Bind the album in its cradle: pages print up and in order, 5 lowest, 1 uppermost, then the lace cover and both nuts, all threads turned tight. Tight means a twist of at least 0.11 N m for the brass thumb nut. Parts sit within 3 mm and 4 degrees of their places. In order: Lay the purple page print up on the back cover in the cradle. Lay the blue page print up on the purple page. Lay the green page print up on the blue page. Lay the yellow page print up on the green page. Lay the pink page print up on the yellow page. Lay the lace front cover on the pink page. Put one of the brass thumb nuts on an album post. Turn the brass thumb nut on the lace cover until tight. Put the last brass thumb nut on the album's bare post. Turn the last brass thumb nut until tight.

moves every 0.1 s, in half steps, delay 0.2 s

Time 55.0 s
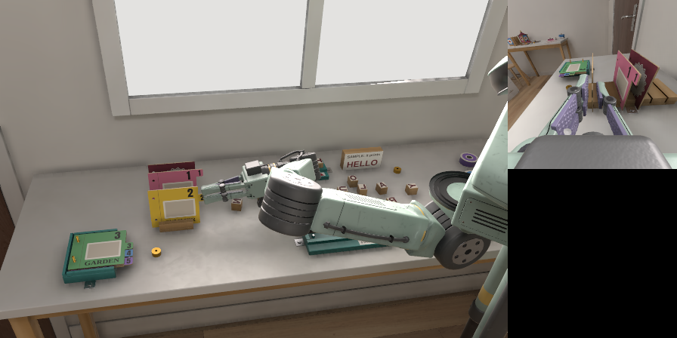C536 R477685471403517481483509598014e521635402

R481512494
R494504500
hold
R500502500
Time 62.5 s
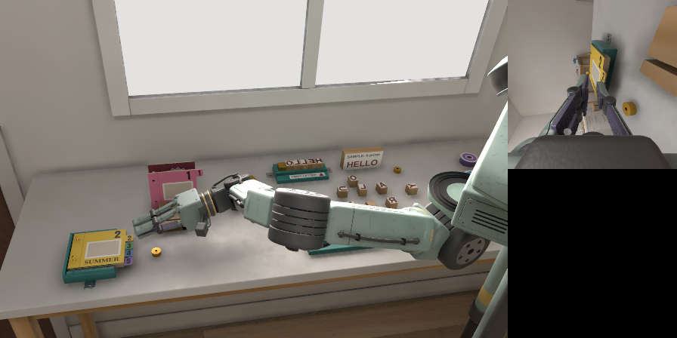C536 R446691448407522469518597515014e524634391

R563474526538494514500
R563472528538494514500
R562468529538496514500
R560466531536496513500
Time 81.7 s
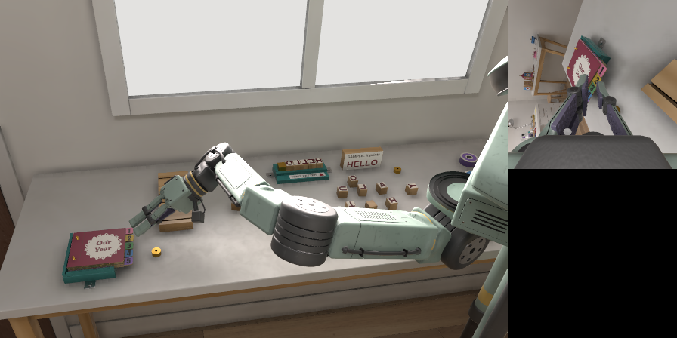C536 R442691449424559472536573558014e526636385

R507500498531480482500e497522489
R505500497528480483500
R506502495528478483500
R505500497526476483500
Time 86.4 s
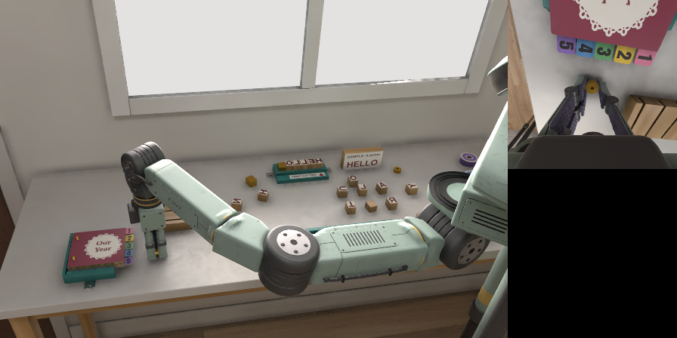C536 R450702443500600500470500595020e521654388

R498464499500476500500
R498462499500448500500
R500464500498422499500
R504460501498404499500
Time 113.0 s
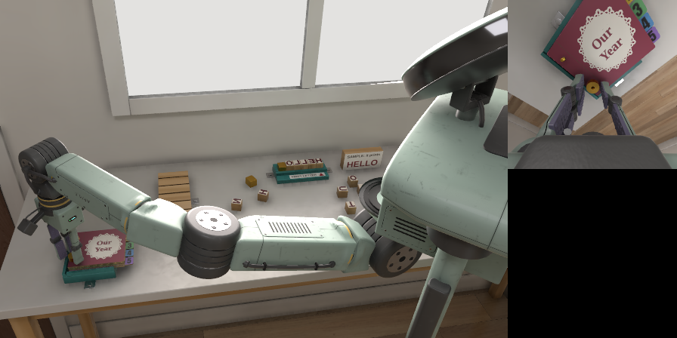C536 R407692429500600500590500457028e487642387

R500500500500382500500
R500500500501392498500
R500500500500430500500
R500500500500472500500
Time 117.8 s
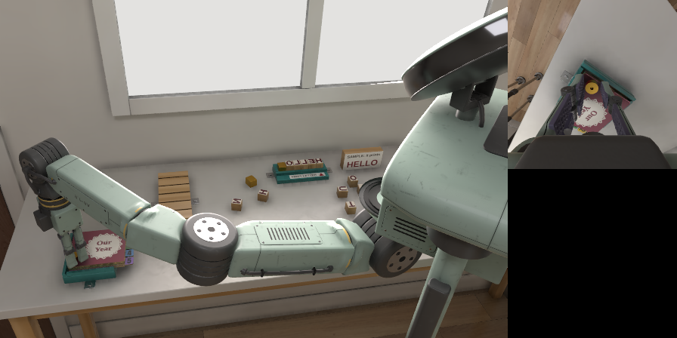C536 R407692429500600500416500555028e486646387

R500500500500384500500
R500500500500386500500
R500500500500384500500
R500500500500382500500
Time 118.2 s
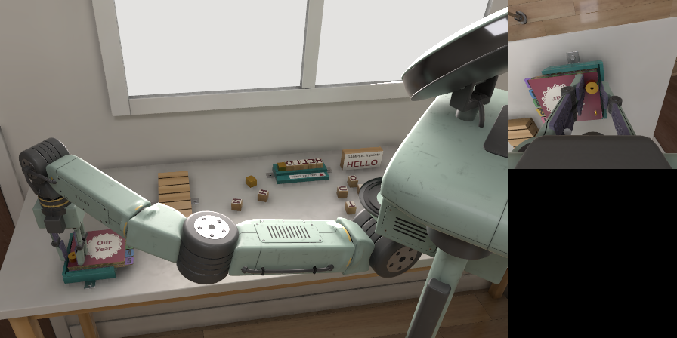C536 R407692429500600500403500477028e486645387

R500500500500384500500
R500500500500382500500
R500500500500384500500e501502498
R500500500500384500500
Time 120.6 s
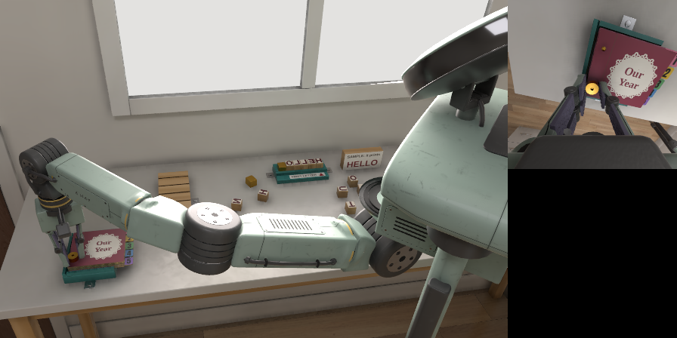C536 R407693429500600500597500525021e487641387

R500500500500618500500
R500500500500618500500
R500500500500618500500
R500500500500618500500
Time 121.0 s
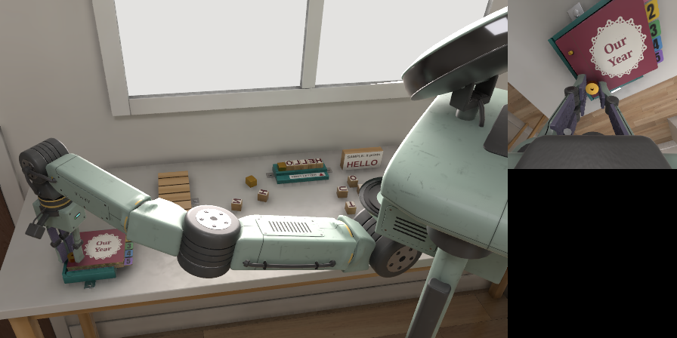C536 R407693429500600500584500446020e486643387

R500500500500616500500
R500500500500616500500
R500500500500616500500
R500500500500618500500
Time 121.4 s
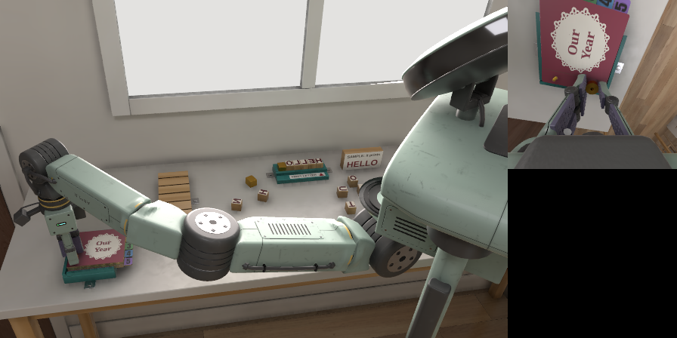C536 R407693429500600500518500402020e486644387

R499500502500614500500
R499500502500616500500
R499500502500616500500
R499500502500616500500
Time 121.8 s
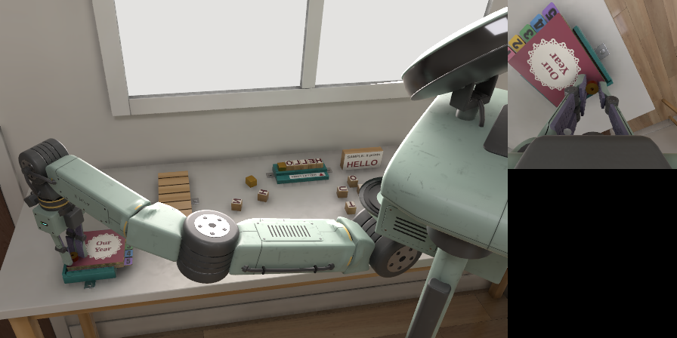C536 R407693429500600500440500420020e486645387

R501500502500618500500
R501500502500616500500
R501500502500616500500
R499500502500612500500
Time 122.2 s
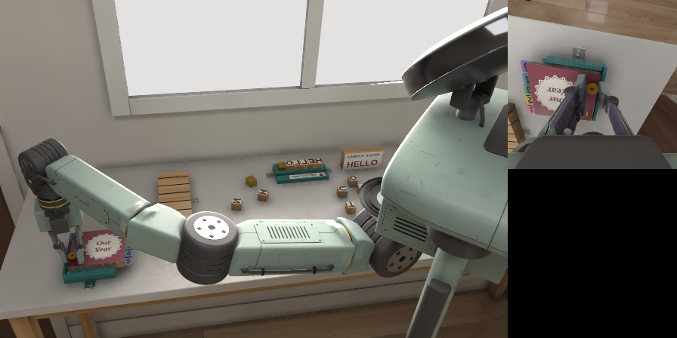C536 R407693429500600500401500489020e486646387

R499500502500588500500
R500500500500492500500
hold
hold
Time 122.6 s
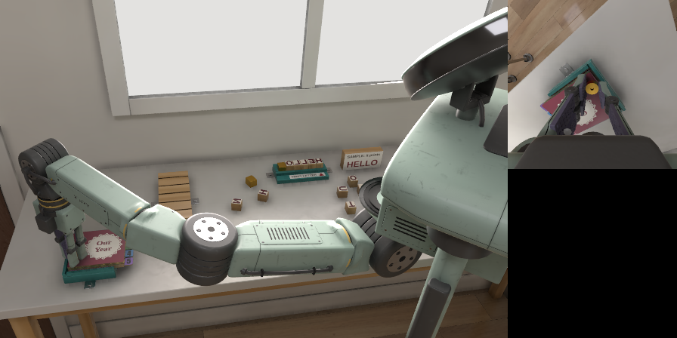C536 R407693429500600500415500552020e486647387

hold
hold
R500500500500514500500
R500500500500528500500
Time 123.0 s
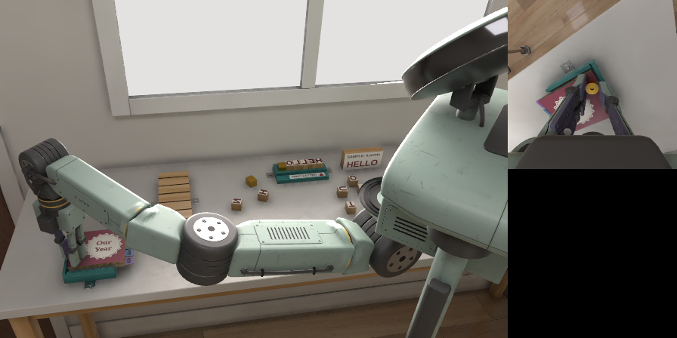C536 R407693429500600500407500536020e486646387

R500500500500530500500
R500500500500522500500
R500500500500512500500
hold
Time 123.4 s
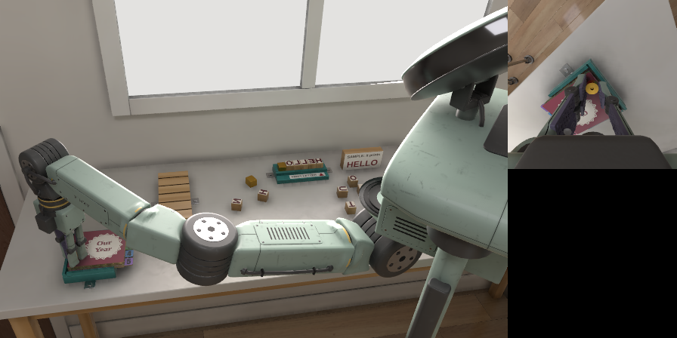C536 R407693429500600500414500551020e486647387

hold
R500500500500502500518
hold
hold
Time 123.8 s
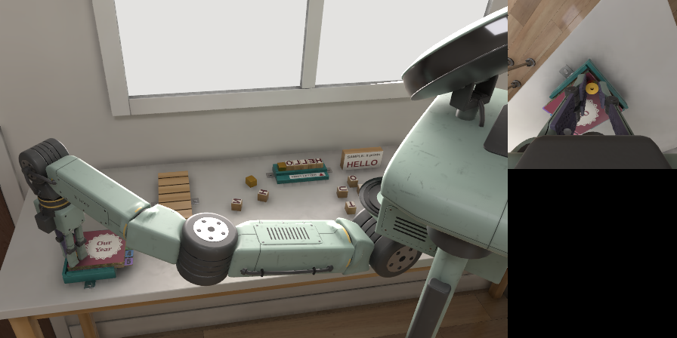C536 R407693429500600500415500552021e486647387

hold
hold
hold
R500496500
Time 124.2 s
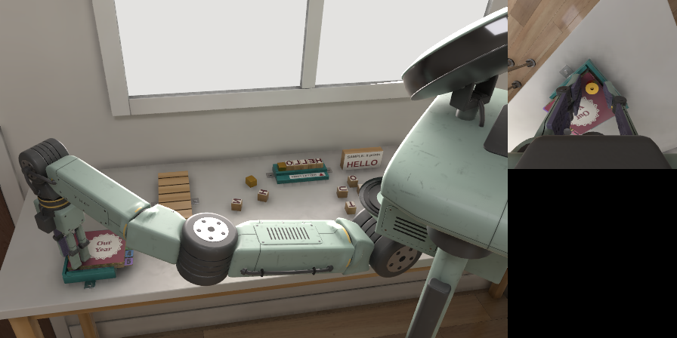C536 R407693429500600500415500553038e486647387

R502482501
R507466504500498500500
R525456514500494500500
R546454529500488500500
R569462542500484500500
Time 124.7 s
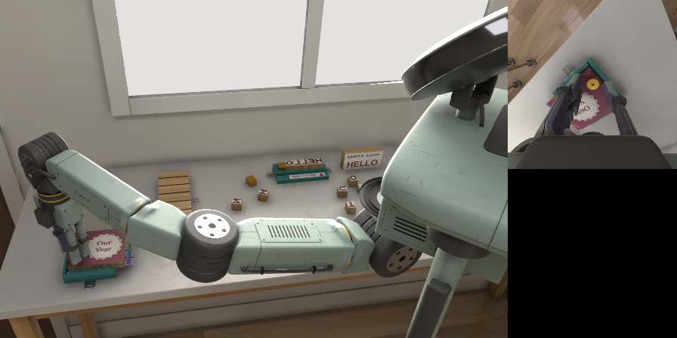C536 R409687430500600500414500551038e486644387

R587474552500480500500
R598488555501480498500
R603496554501480498500
R604502551501480498500
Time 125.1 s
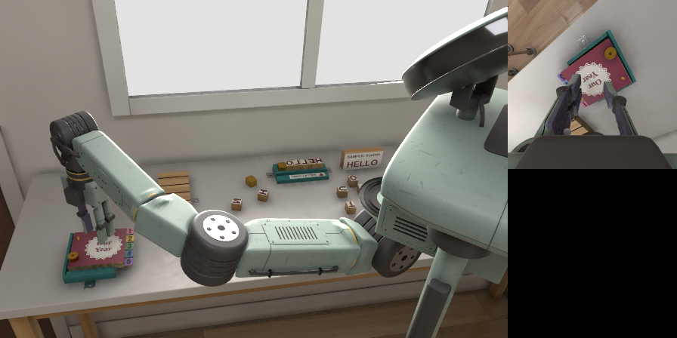C536 R426681440499600500408499540038e490639379

R606504549501480498500
R609506548501480498500
R611506548502480499500
R608506543501480498500
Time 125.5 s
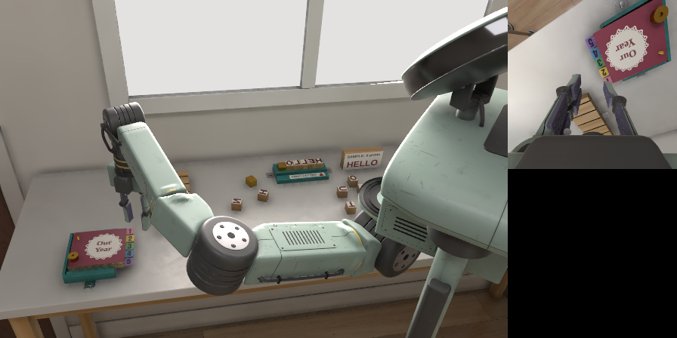C536 R447682449499600499404499527038e494637374

R606504543501480498500
R610504544501480496500
R611506542501480496500
R613506541501478498500
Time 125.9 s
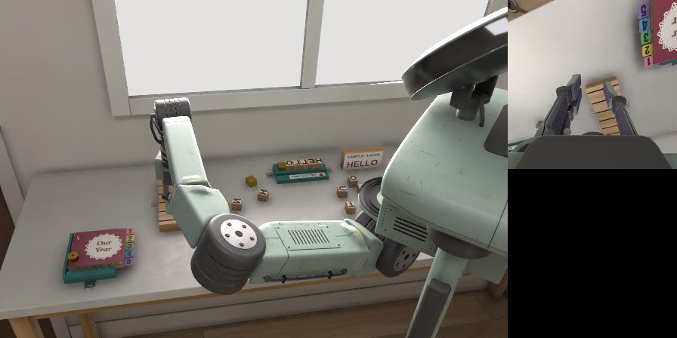C536 R469683458499600499401499513038e496633372

R609504540501478498500e493494517
R611502540501480498500e484508526
R609502540501480498500e482504532
R610502538501480498500e476510543
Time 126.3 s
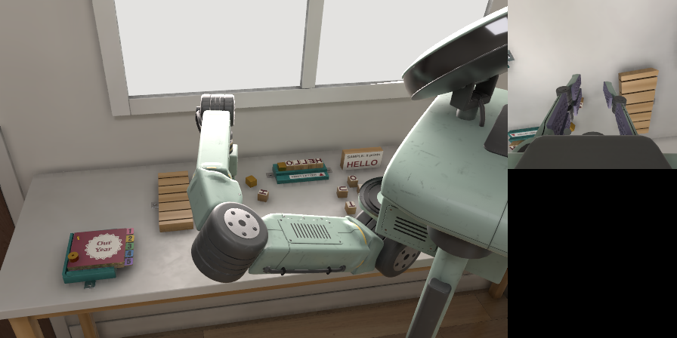C536 R492684466499600500400499498038e495631376

R610500538501480498500e480496550
R610502538501480498500e477500562
R610500538501478498500e480496573
R613498541501478498500e476504587
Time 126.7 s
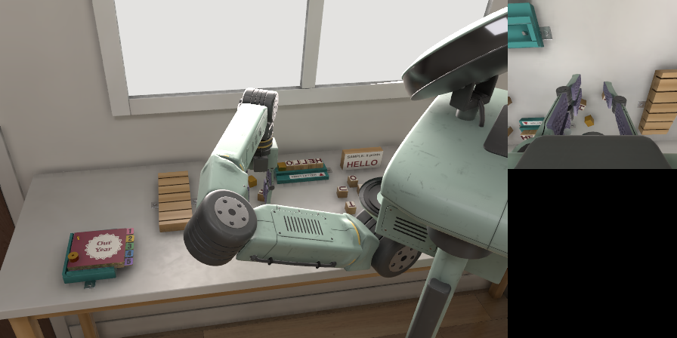C536 R514684473499600499401499484038e491630386

R611498540501478498500e480504600
R611498540501480498500e481508609
R611498540501478498500e495494613
R609498540501478498500e503496620
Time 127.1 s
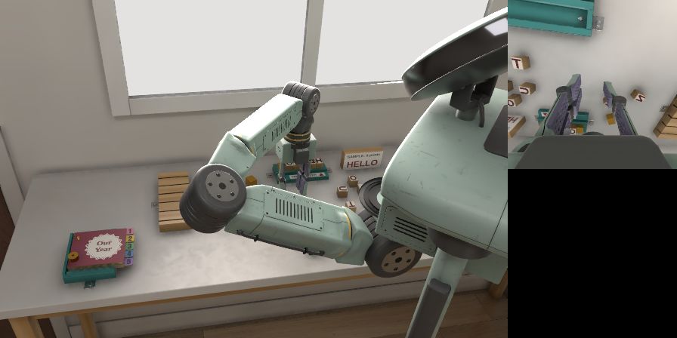C536 R537684481500600500405499469038e487631407

R609498542502478499500e511504629
R610498544502478499500e521510636
R606498545501478498500e532512635
R605498547501480498500e546502629
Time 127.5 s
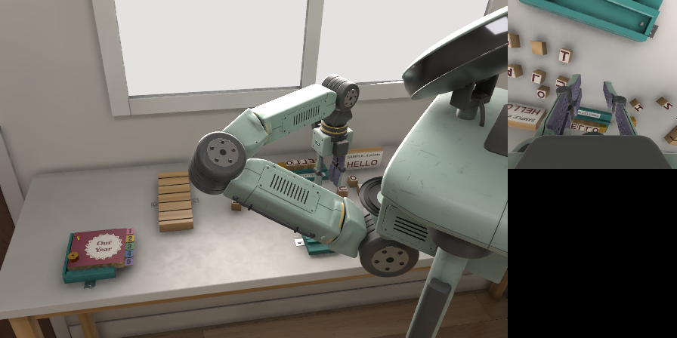C536 R560684489499600500411500455038e490630433

R604500551501480498500e556506626
R603500554500478500500e566498614
R603502559501478498500e572508612
R598502561502478499500e576512601
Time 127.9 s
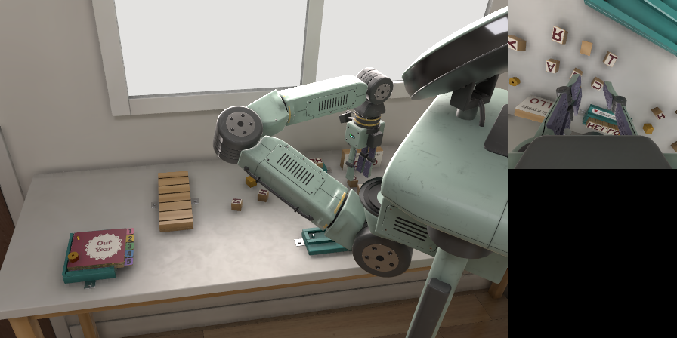C536 R581683499500600499418499442038e501631459

R593506566502478499500e579508589
R586512574500478500500
R578518580501480498500
R567526583502480499500
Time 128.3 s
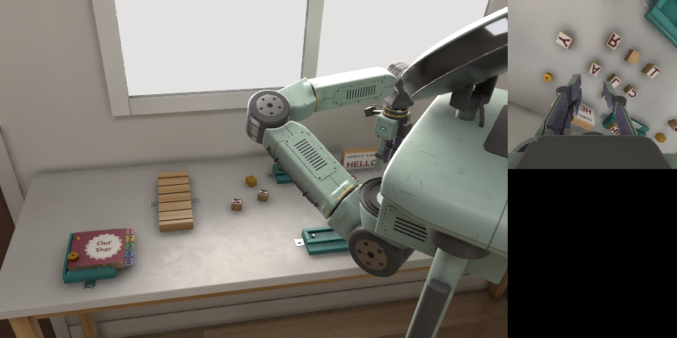C536 R601685512500600499428499430038e518631478

R551530580502482499500
R536534566502484499500
R523532547502486499500
R511522524
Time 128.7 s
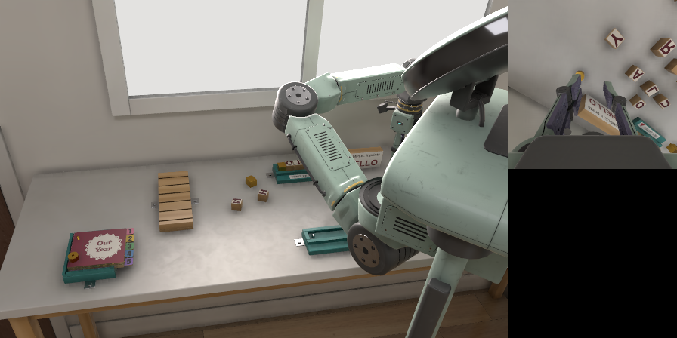C536 R613690527500600499438499422038e532633487

R503508509502496501500
R499504504
hold
hold
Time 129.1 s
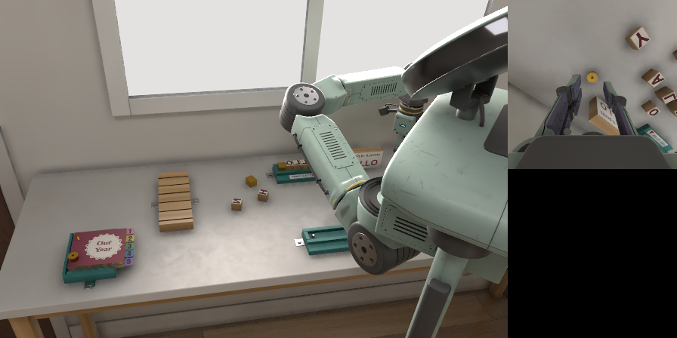C536 R615693530500600500441500419038e535634489

hold
hold
R503516497501500498500
R506534494
R506542495
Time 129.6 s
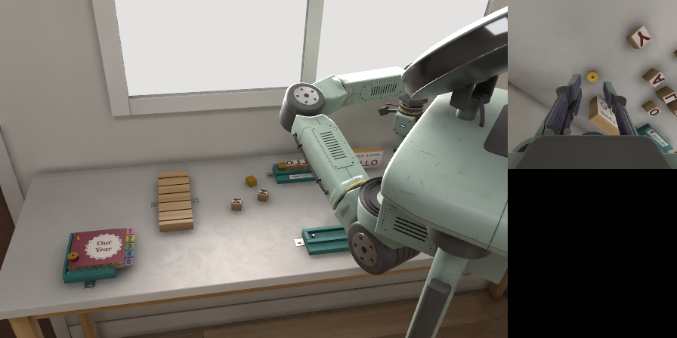C536 R615694530500600500441500419038e534635489

R502536499e500524508
R500526500
hold
R500502500
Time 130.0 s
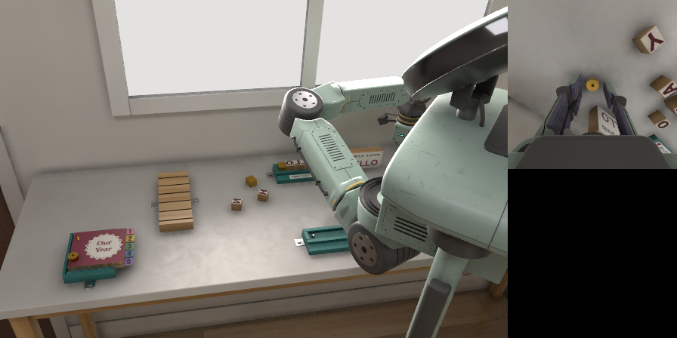C536 R616702529500600500441500419038e534639490

hold
R500502500
hold
hold
hold
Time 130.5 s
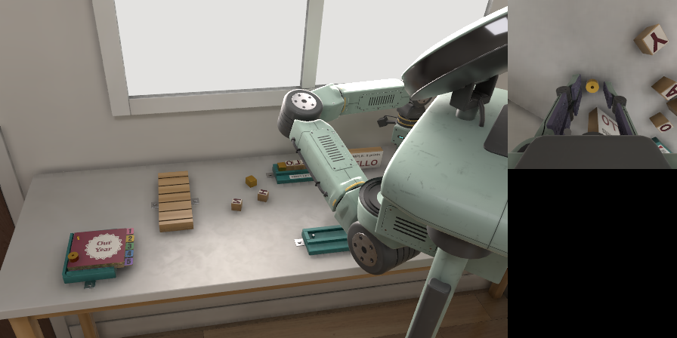C536 R616702529501600500441501419038e534639490

R500500500500500500462
hold
hold
hold
hold
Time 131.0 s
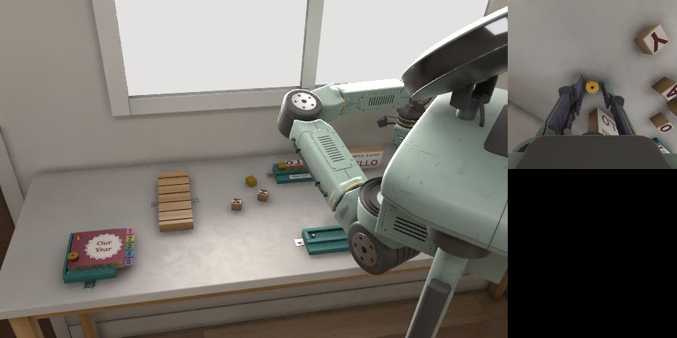C536 R616702529501600500441501419025e534639490

hold
hold
hold
R500490500
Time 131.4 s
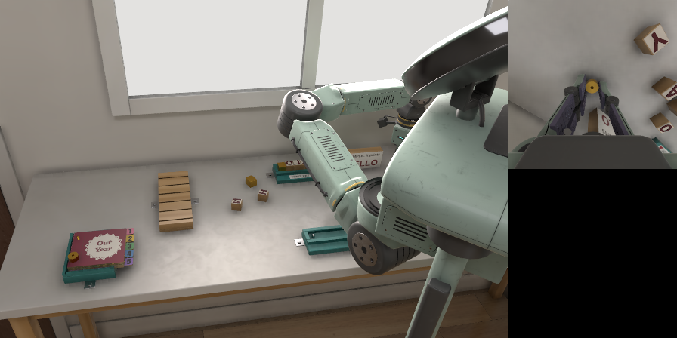C536 R616702529501600500441501419020e534639490

R500474500
R493456489500502500500
R482448469500504500500
R465446450
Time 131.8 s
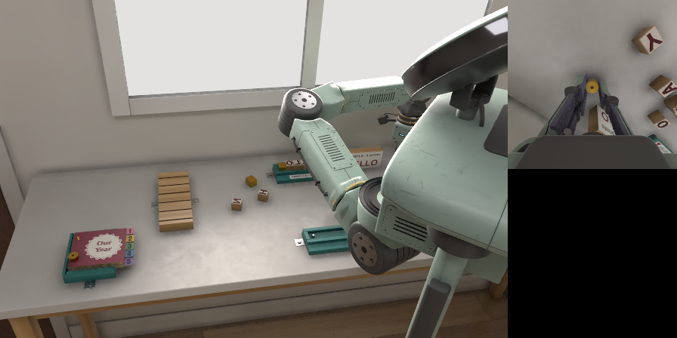C536 R615698529501600500441501419020e533637489

R449452434500498500500
R432462429498490501500e427496451
R417470429498480501500e416516445
R406478438498472501500e414514434
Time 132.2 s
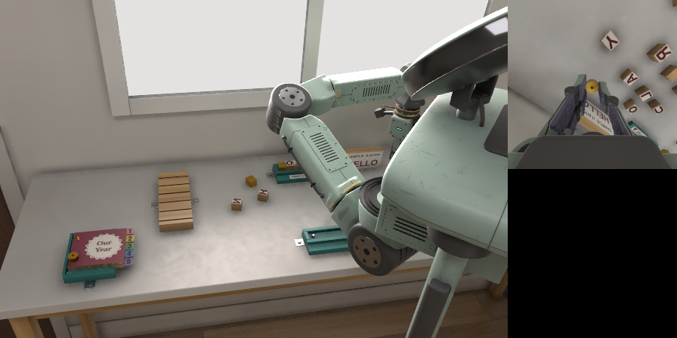C536 R606688517501600501442501419020e522632481

R400482444498466501500e418502420
R398484450498464501500
R393486453498460499500
R392488457498458499500
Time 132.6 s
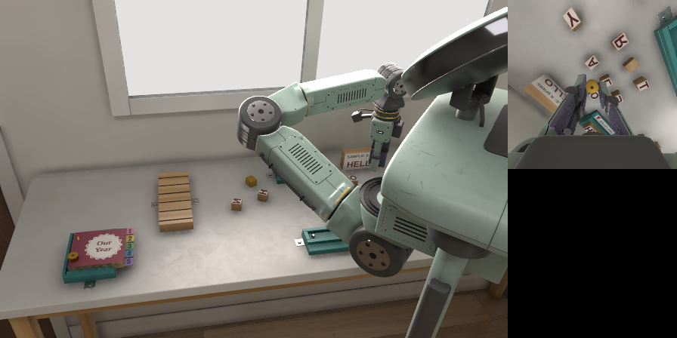C536 R586684505501600501461501408020e505633465

R391490460498456501500e440506396
R392490465498456501500e452494389
R389492466498454501500e459490381
R389490466498454499500e469496384
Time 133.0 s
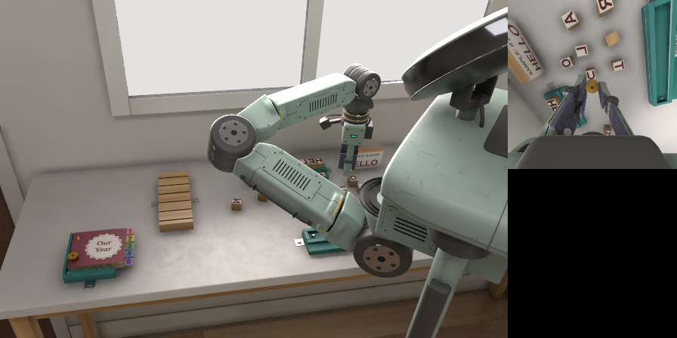C536 R564681497501600501490501401020e492633443

R390492469500454500500e474508392
R390492471499454502500e483508399
R388492470499454502500e490508403
R392490471499454502500e496508411
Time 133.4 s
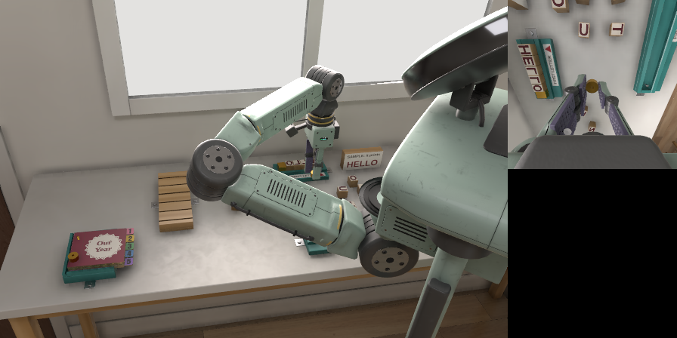C536 R541680491501600501523500403020e486634420

R389492472499454502500
R389492472498454499500
R388492470498454499500
R392492471499454502500
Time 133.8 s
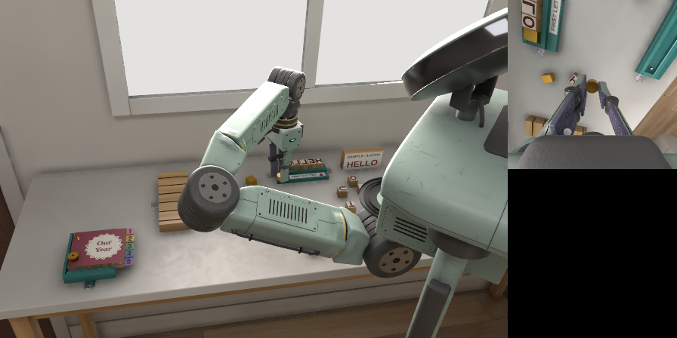C536 R518678485501600500553500415020e486636402

R388492470499454502500
R390492471499456502500e508502459
R390492471499456502500e506504466
R390494471499454502500
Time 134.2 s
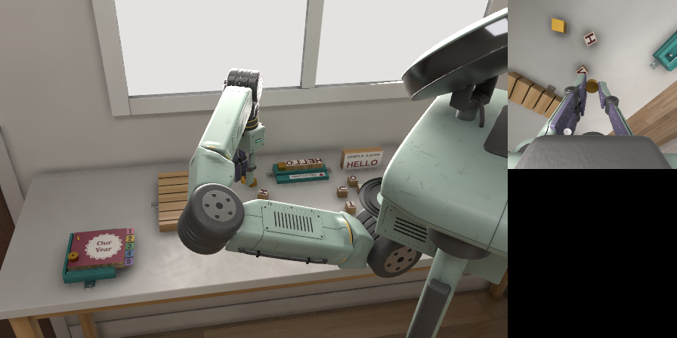C536 R496676479501600500577499436020e487636391

R392494471499456502500
R388494468499456502500
R392494469499458502500
R389494466499456502500
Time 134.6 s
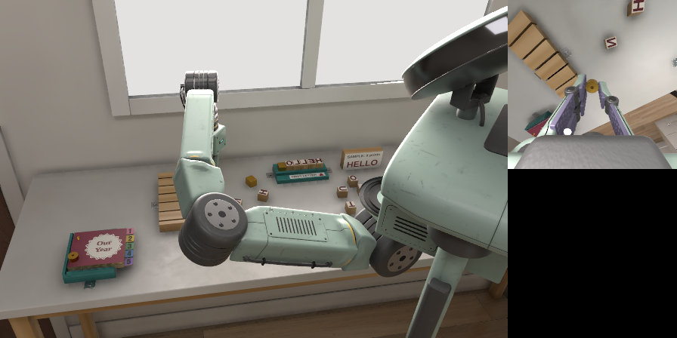C536 R473675473501600500593499463020e489636387

R391494467499458502500
R392496465499458502500e497504510
R392496465499458502500
R392498465501458502500
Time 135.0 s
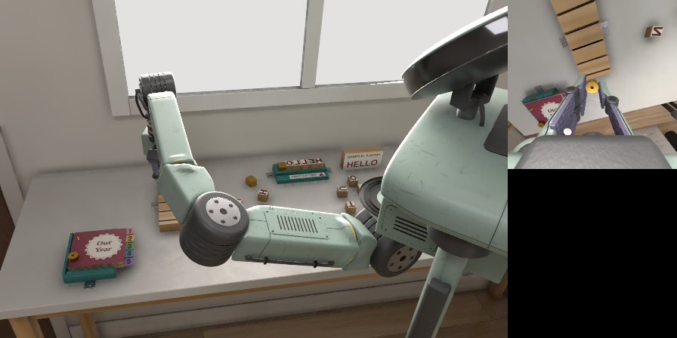C536 R451674466501600500600499493020e489635387

R394498463499460502500
R395502462499460502500
R393506459499460502500
R396512458499460502500
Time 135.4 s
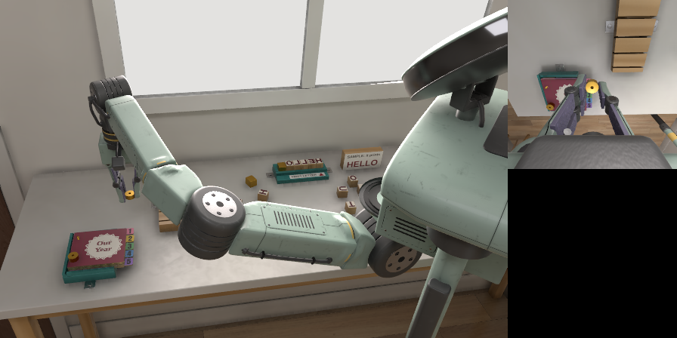C536 R429673458501600500598499522020e487636393

R398520456499460502500
R414530461499464504500
R436540470499468504500
R458544479499474504500
